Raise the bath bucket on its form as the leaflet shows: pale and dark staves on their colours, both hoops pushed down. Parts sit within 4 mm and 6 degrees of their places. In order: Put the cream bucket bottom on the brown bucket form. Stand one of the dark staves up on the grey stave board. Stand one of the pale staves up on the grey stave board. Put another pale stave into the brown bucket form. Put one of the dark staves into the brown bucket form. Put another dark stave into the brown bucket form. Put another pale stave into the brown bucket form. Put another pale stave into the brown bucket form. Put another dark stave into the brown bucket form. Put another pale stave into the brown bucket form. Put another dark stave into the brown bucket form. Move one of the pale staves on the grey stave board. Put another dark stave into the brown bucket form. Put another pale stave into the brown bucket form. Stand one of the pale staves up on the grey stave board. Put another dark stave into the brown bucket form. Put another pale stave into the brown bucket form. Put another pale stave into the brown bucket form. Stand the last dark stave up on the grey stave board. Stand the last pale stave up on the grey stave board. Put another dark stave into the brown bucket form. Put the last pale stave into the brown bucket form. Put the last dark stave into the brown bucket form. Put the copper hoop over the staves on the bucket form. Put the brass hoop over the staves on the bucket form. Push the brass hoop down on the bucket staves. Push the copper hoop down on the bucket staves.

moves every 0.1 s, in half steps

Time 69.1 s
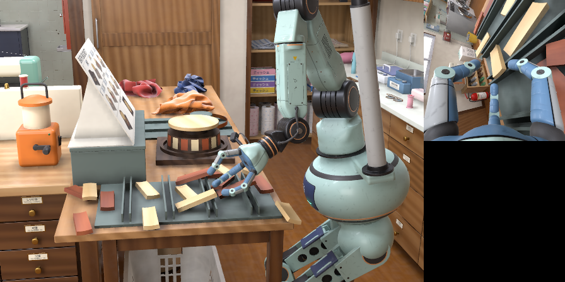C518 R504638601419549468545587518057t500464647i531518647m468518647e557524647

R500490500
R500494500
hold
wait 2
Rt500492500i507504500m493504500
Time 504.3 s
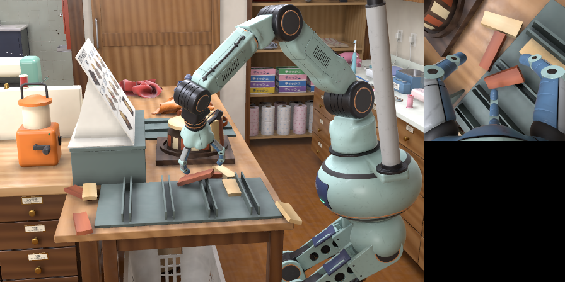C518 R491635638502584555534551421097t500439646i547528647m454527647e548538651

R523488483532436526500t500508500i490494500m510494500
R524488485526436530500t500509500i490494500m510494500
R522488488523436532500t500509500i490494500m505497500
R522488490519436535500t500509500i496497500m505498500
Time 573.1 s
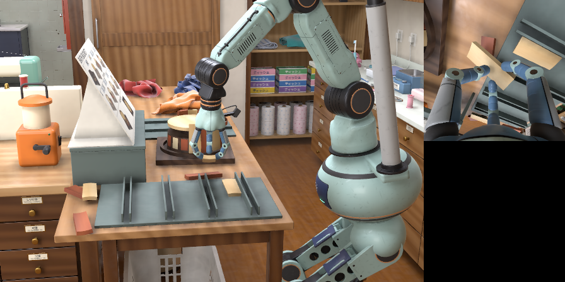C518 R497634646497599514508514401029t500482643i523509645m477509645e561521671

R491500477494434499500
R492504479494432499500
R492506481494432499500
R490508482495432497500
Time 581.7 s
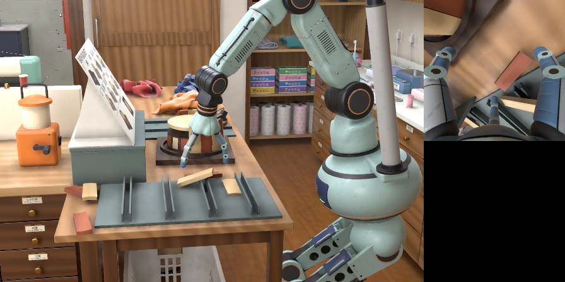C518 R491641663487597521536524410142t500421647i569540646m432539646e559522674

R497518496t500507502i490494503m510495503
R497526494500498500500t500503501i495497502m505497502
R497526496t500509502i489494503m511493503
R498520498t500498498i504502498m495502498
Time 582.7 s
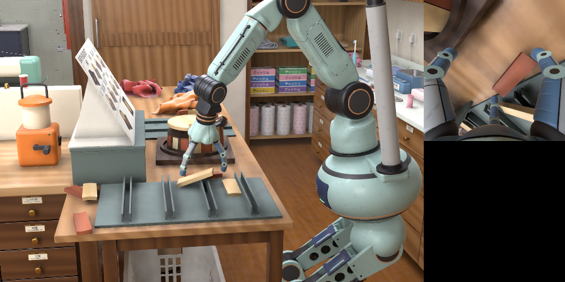C518 R490647663487597521537524410138t500423646i567538647m433538647e555525673

R500506500
R500508500
R500508500
R500506500
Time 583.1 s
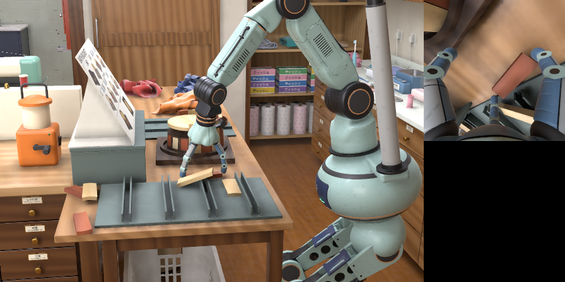C518 R490649663487597521537524410138t500423646i567538647m433538647e554525673

R500506500
R500506500
R500506500
R500506500
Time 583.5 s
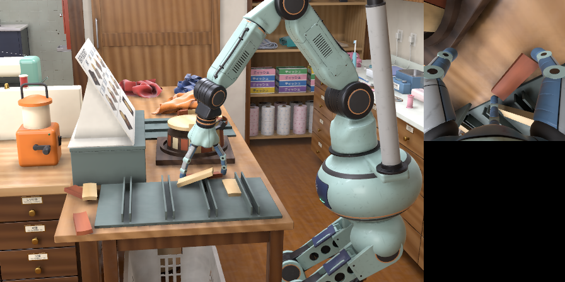C518 R490650663487597521537524410138t500423646i567538647m433538647e554526672

R500506500
R500506500
R500506500
R500500500i500501500
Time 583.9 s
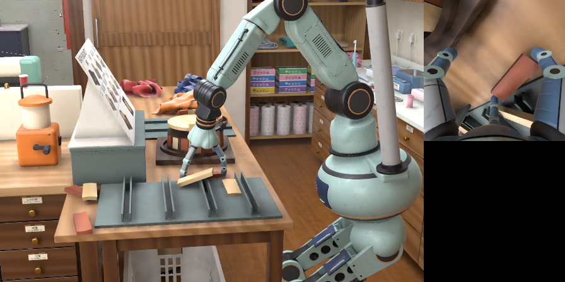C518 R490651663487597521537524410138t500423646i567538646m433538647e553526672

hold
hold
hold
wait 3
R500498502t500506500i494497500m505497500
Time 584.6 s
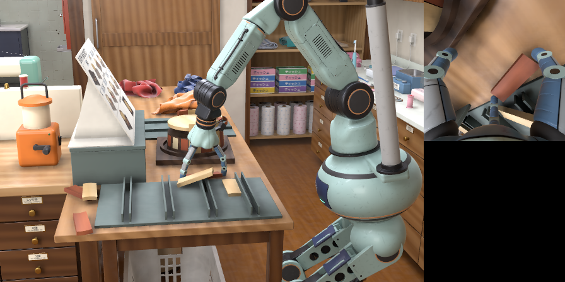C518 R490651663487597521537524410138t500423646i567539646m433538647e553526672

Rt500513500i489494500m511494500
Rt500508501i498499501m502499501
Rt500501502i496498502m504498502
Rt500502502i491495503m509496503
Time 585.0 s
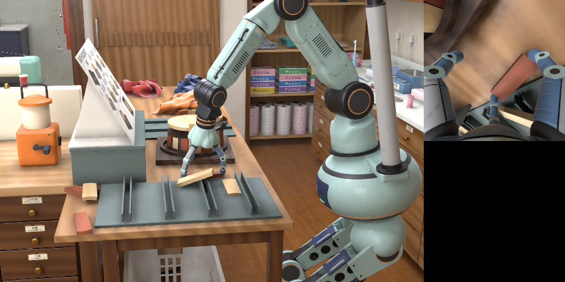C518 R490651663487597521537524410125t500432647i562536647m437535647e553526672

Rt500506501i486492502m514493502
hold
hold
Ri488497502
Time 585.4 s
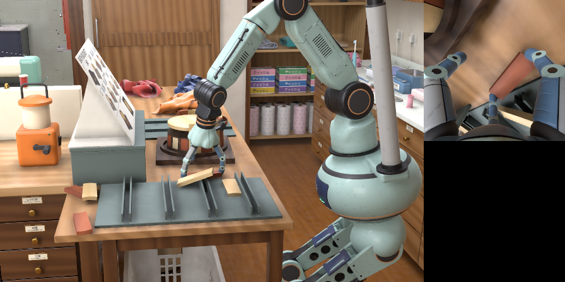C518 R490651663487597521537524410116t500438648i561530648m439531648e553526672

hold
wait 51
R502494500
R502484500
R502468498
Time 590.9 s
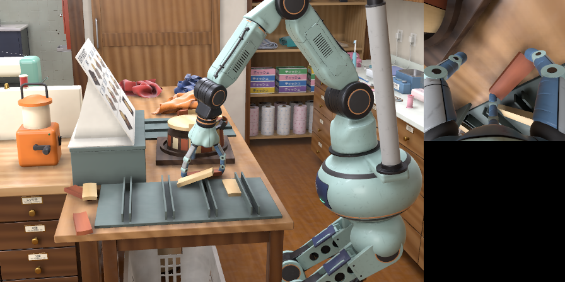C518 R490649663487597521537524410116t500438648i561530648m439531648e554525673

R501450494502504498500
R500430482507516493500
R499420465510528488500
R499428443513536483500
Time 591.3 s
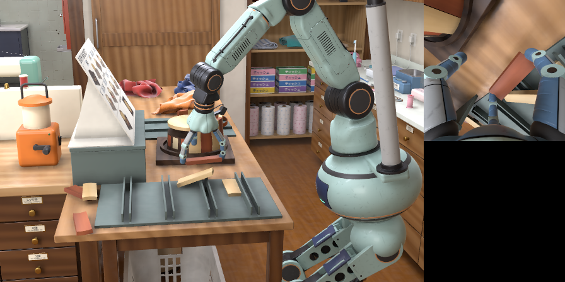C518 R491635659494596526528526408116t500438648i561530648m439531648e558523672

R499446423514540479500
R498474405512542477500
R498502398510542478500
R500534408510542478500
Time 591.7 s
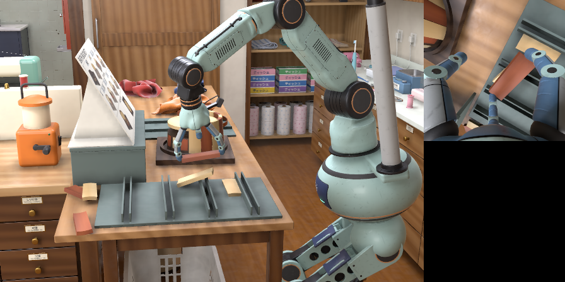C518 R491628640518593532504532405116t500438648i561530648m439531648e548534660

R500558427508540478500
R500560449505530483500
R501548471500518490500
R502532487499510494500
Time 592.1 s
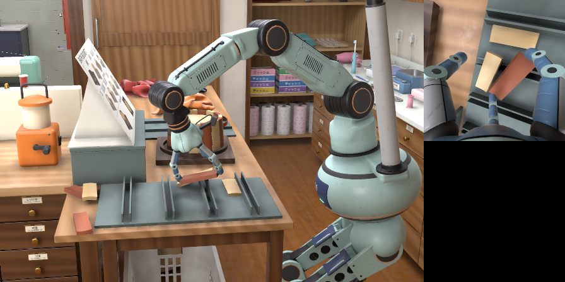C518 R492639628536588530487537408116t500438648i561530648m439531648e537550652

R500516498
R500508500
hold
hold
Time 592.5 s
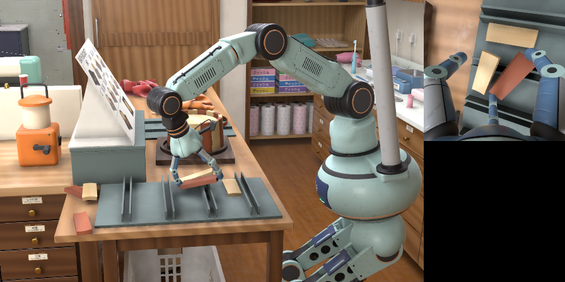C518 R492641628537588530486537408116t500438648i561530648m439531648e536552651

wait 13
R498502500
R496504499
R496506499
R495506497
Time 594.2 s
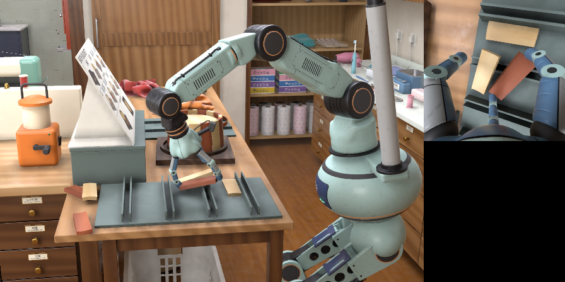C518 R491642628538588530486537408116t500438648i561530648m439531648e536552651

R496506499
R498506498
R500506500
R500508500
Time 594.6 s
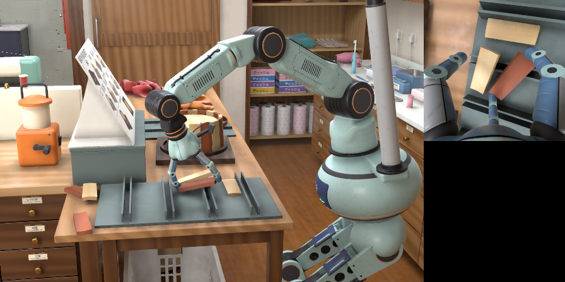C518 R490643628537588530486537408116t500438648i561530648m439530648e535554651

R500500500
hold
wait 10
Ri489497502m511498502
Rt500495500i494501501m506501501
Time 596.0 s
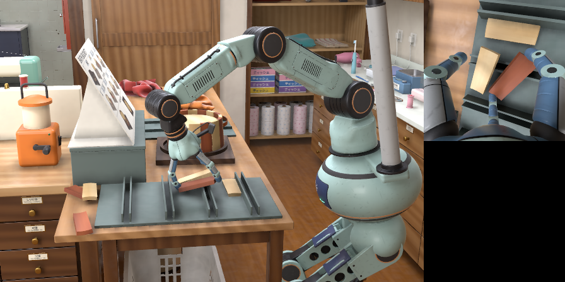C518 R490643628537588530486537408116t500438648i561530648m440530648e535554651

Rt500488499i502505500m497505500
Rt500486498i507508498m494508498
Rt500489498i506508498m494508498
Rm495505499
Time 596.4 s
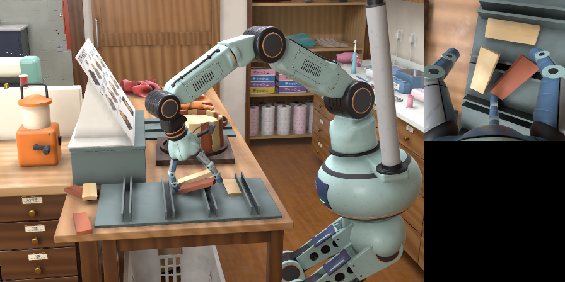C518 R490643628537588530486537408135t500424647i566537647m435537647e535554651

Ri502502500
Rm497502499
hold
Rm496503498
hold
Ri499500500
hold
Rm496503499
R500500500
